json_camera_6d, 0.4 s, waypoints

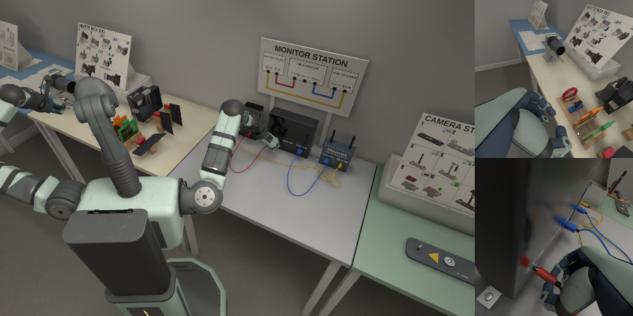R 166 -62 1351, 6 33 94, 86 45 -21, 3, tips 15 27 91, 15 48 91, 5 37 54, -9 36 49. L -656 -195 1084, 58 14 80, 79 14 -59, 11, tips 15 -23 91, 15 -56 92, 5 -37 62, -8 -33 56. Base. Camera 955, 1 -70 -71
{"right": {"position": [0.166, -0.062, 1.351], "rotation": [0.499, -0.827, 0.259, 0.865, 0.455, -0.214], "gripper": 0.003, "thumb": [0.015, 0.027, 0.091], "index": [0.015, 0.048, 0.091], "middle": [0.005, 0.037, 0.054], "ring": [-0.009, 0.036, 0.049]}, "left": {"position": [-0.656, -0.195, 1.084], "rotation": [0.192, -0.981, 0.032, 0.792, 0.136, -0.595], "gripper": 0.011, "thumb": [0.015, -0.023, 0.091], "index": [0.015, -0.056, 0.092], "middle": [0.005, -0.037, 0.062], "ring": [-0.008, -0.033, 0.056]}, "base": [0.000, 0.000, 0.000]}

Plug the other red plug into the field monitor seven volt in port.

{"right": {"position": [0.167, -0.064, 1.353], "rotation": [0.498, -0.827, 0.259, 0.865, 0.454, -0.214], "gripper": 0.000, "thumb": [0.015, 0.033, 0.088], "index": [0.016, 0.042, 0.088], "middle": [0.005, 0.037, 0.053], "ring": [-0.009, 0.036, 0.048]}, "left": {"position": [-0.656, -0.195, 1.085], "rotation": [0.192, -0.981, 0.033, 0.793, 0.135, -0.594], "gripper": 0.011, "thumb": [0.015, -0.023, 0.091], "index": [0.015, -0.056, 0.092], "middle": [0.005, -0.036, 0.062], "ring": [-0.008, -0.033, 0.056]}, "base": [0.000, 0.000, 0.000]}
